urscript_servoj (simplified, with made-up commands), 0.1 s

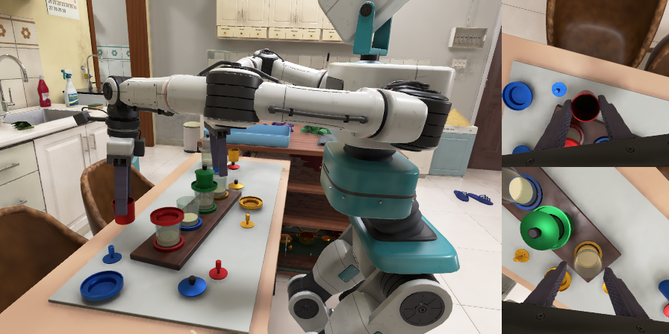R joints 106 29 -107 99 -74 83 42, 437 -122 119, -8 -3 -100, 41 -91 0, 70. L joints 96 15 -100 53 -84 83 -125, 624 142 108, 8 3 -100, 30 -95 0, 49. Torso joints 282. Base. Camera 300 789 439, 4 -95 -32, -100 -6 4
right: servoj([1.8462, 0.5116, -1.8595, 1.7255, -1.2968, 1.4508, 0.7282])
right: rq_move(116)
left: servoj([1.6692, 0.2616, -1.7501, 0.9336, -1.4739, 1.4556, -2.1759])
left: rq_move(158)
set_torso([0.282])
set_base([0.000, 0.000, 0.0000])

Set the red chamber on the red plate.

right: servoj([1.8763, 0.5329, -1.8493, 1.8377, -1.2945, 1.4349, 0.8605])
right: rq_move(75)
left: servoj([1.7555, 0.3122, -1.7614, 1.0394, -1.4266, 1.5026, -2.0909])
left: rq_move(168)
set_base([0.000, 0.000, 0.0003])
